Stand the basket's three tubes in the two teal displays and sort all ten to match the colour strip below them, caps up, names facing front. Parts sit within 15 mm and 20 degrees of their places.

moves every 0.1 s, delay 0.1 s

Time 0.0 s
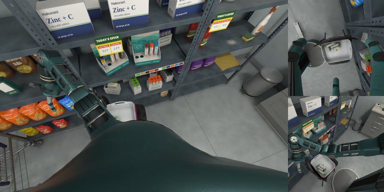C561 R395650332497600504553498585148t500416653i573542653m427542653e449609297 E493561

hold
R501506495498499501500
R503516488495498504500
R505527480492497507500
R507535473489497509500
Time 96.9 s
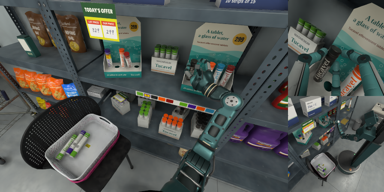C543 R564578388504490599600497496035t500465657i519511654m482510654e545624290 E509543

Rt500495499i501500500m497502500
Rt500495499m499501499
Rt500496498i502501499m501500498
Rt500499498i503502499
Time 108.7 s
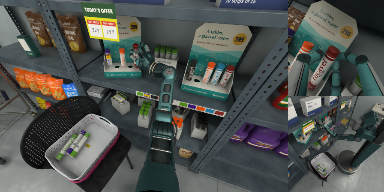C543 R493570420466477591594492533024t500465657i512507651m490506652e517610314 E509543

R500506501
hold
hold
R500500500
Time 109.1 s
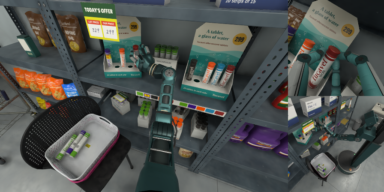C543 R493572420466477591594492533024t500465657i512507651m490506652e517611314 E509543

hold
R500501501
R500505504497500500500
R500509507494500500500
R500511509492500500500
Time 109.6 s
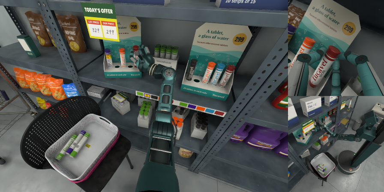C543 R493573421466479592594493533024t500465657i512507651m490506652e517610314 E509543

R500510510491500500500
R499507508492500500500
R499504506494500500500
R500502503496500500500
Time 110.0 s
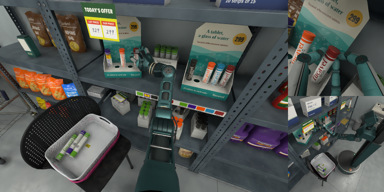C543 R493578425466491594594497534024t500465657i512507651m490506652e517606317 E509543

hold
hold
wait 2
Rt500495499i503502500m497502500
Rt500496499
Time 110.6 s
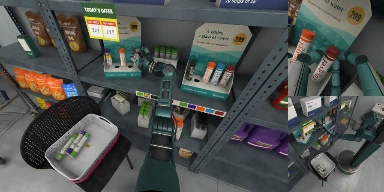C543 R493578425466493594594498534024t500465657i512507651m490506652e517605317 E509543

Rt500496499m497502500
R500500500t500494499i503502500m497502500
Rt500496498i504502500m497502500
Rt500494498m498501500
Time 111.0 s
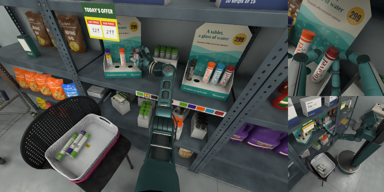C543 R493578426466492594594498534034t500458656i516509651m486508652e517605317 E509543

Rt500497499i502501501
Rt500501499
Rt500503499
Rt500504498
Rt500502499
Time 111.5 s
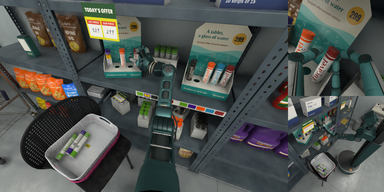C543 R493578426466492594594498534039t500457654i519511652m485509652e517605317 E509543

hold
R500500498
R503501490t500501500
R506502481
R504503474498501500500
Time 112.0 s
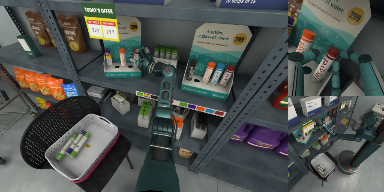C543 R493578424466492594594497534037t500459653i519511652m485509652e517607316 E509543

R495503472495502500500
R476504478490504499500
R458504485486506498500
R450504488484508497500
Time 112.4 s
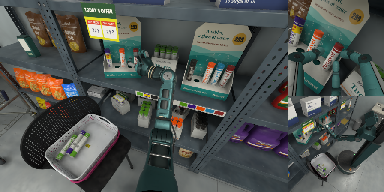C543 R490580413469500595595500531037t500460653i519511652m484509652e514617310 E509543

R450504488484508497500
R450504487483508498500
R450504488483508498500
R449504489483507498500
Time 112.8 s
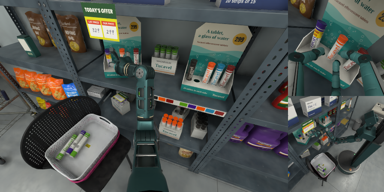C543 R469582408481524595598502519037t500460653i519511652m484509652e499617312 E509543

R450505489483507498500
R454505492484508498500
R460504497485507498500
R473502506488505498500
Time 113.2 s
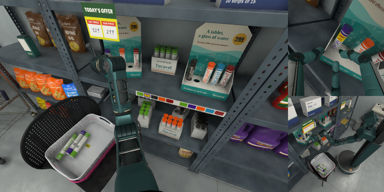C543 R446585403494550586600502506037t500460653i519511652m484509652e478606314 E509543

R487501512492504498500
R496501510496502499500
hold
hold
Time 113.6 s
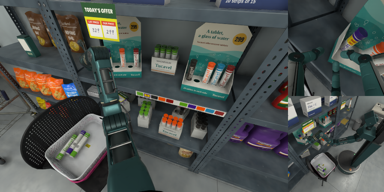C543 R440586407499559581600500501037t500460653i519511652m484509652e474599316 E509543

hold
Rt500507500i504502499m497502499
Rt500504502
Rt500504502i504502500m497502499
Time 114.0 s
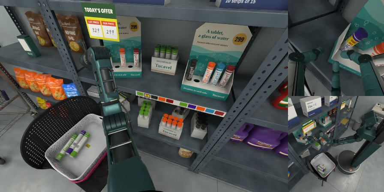C543 R441586407499559581600500501036t500461653i519511652m484509652e475599316 E509543

Rt500504502i506503501m496503500
Rt500506501i506503501m495503501
Rt500507500i505503501m495503501
Rt500509499m495503501
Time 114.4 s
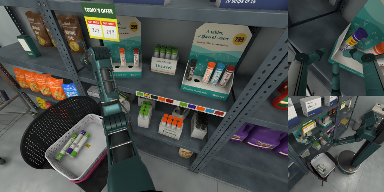C543 R441586407499559581600500501041t500468655i525515652m479512651e475599316 E509543

Rt500509498i502501500m495503500
Rt500509499m495503501
Rt500508499
Rt500505499m498501500
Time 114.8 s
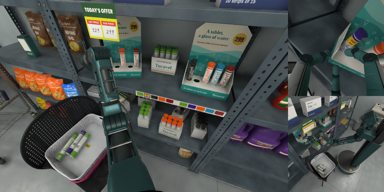C543 R441586407499559581600500501040t500480654i528516652m473516653e475599316 E509543

hold
R500500501
R500503507
R500507512
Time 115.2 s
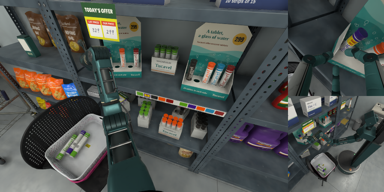C543 R440586407499559581600500501038t500484653i529517652m471516652e475599317 E509543

R500509513
R500509512
R500508511
R500507511
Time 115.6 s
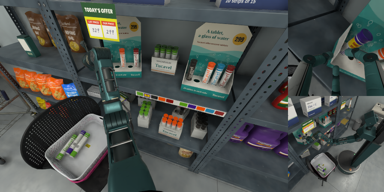C543 R441590413499559581600500501038t500484653i529517652m471517652e476597317 E509543

R500507510
R500507509
R501504506
Rm498501501
